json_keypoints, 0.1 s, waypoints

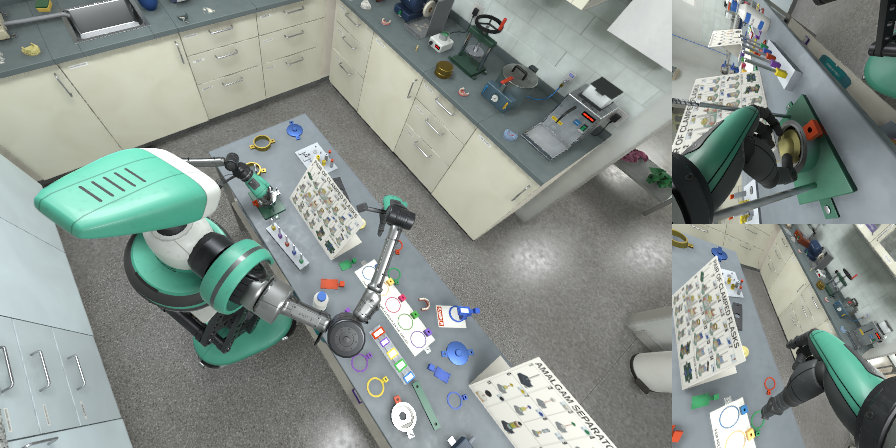R 466 -401 332, 0 0 -100, 92 39 0, 71, tips 15 -12 123, 15 104 124, 6 44 75, -10 40 66, -21 39 60. L 407 87 42, 41 -11 -91, 26 96 0, 18, tips 17 -24 107, 18 -70 108, 6 -44 68, -10 -41 59, -22 -39 54. Base. Camera -76 -483 1214, 42 19 -88, 58 -81 10
{"right": {"points": [465.2, -401.0, 451.9, 423.7, -419.2, 331.8, 507.4, -383.5, 332.0], "thumb": [15.2, -12.3, 123.0], "index": [15.3, 103.7, 124.4], "middle": [6.0, 43.9, 74.6], "ring": [-9.7, 40.1, 66.3], "little": [-20.9, 39.3, 59.5]}, "left": {"points": [357.2, 100.4, 150.6, 411.5, 105.5, 42.1, 401.5, 68.9, 42.0], "thumb": [16.7, -23.9, 107.0], "index": [17.8, -70.1, 108.1], "middle": [6.4, -43.6, 68.0], "ring": [-9.9, -40.6, 59.3], "little": [-21.9, -39.4, 53.6]}, "base": [0.0, 0.0, 0.000]}

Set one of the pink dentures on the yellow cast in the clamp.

{"right": {"points": [463.7, -400.2, 451.9, 423.1, -418.5, 331.4, 507.4, -383.2, 332.4], "thumb": [14.9, -12.0, 123.1], "index": [15.1, 105.7, 124.2], "middle": [6.0, 43.8, 74.5], "ring": [-9.9, 39.5, 66.5], "little": [-20.7, 39.4, 59.5]}, "left": {"points": [357.1, 99.6, 150.9, 411.4, 104.7, 42.3, 401.4, 68.0, 42.2], "thumb": [16.6, -24.0, 106.2], "index": [17.8, -70.3, 108.1], "middle": [6.4, -43.6, 73.0], "ring": [-9.9, -41.6, 63.3], "little": [-21.9, -40.4, 57.6]}, "base": [-0.2, -0.6, 0.000]}
